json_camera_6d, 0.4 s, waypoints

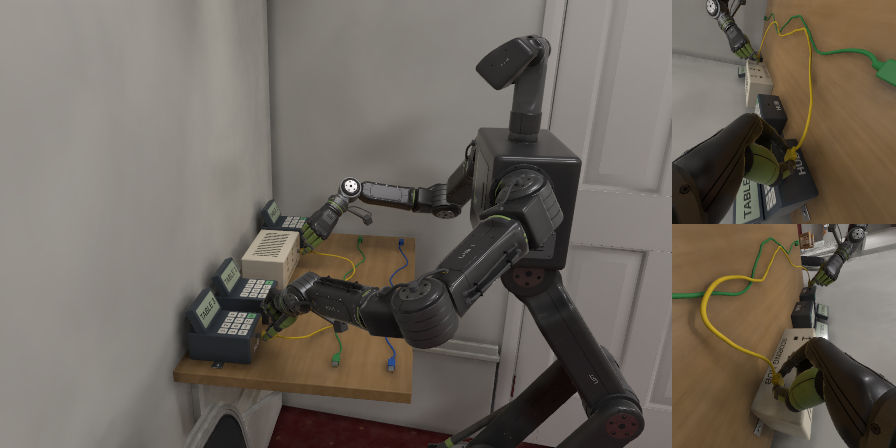R -90 74 1758, -66 68 34, -13 33 -93, 4, tips 16 33 124, 17 58 125, 7 45 63, -10 43 56, -22 42 51. L -150 241 1326, -60 71 36, -11 38 -92, 2, tips 16 -34 124, 17 -58 125, 6 -45 63, -10 -43 56, -22 -42 51. Base. Camera 757, 1 -93 -36
{"right": {"position": [-0.090, 0.074, 1.758], "rotation": [0.743, 0.657, 0.129, -0.134, 0.334, -0.933], "gripper": 0.004, "thumb": [0.016, 0.033, 0.124], "index": [0.017, 0.058, 0.125], "middle": [0.007, 0.045, 0.063], "ring": [-0.010, 0.043, 0.056], "little": [-0.022, 0.042, 0.051]}, "left": {"position": [-0.150, 0.241, 1.326], "rotation": [0.788, 0.597, 0.149, -0.112, 0.377, -0.919], "gripper": 0.002, "thumb": [0.016, -0.034, 0.124], "index": [0.017, -0.058, 0.125], "middle": [0.006, -0.045, 0.063], "ring": [-0.010, -0.043, 0.056], "little": [-0.022, -0.042, 0.051]}, "base": [0.000, 0.000, 0.000]}

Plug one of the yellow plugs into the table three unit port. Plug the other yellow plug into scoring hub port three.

{"right": {"position": [-0.090, 0.074, 1.757], "rotation": [0.743, 0.657, 0.130, -0.133, 0.335, -0.933], "gripper": 0.000, "thumb": [0.016, 0.043, 0.121], "index": [0.017, 0.049, 0.122], "middle": [0.006, 0.045, 0.063], "ring": [-0.010, 0.043, 0.057], "little": [-0.022, 0.042, 0.051]}, "left": {"position": [-0.154, 0.241, 1.326], "rotation": [0.786, 0.601, 0.145, -0.117, 0.374, -0.920], "gripper": 0.000, "thumb": [0.018, -0.049, 0.119], "index": [0.019, -0.043, 0.119], "middle": [0.006, -0.045, 0.063], "ring": [-0.011, -0.042, 0.056], "little": [-0.021, -0.041, 0.051]}, "base": [0.000, 0.000, 0.000]}
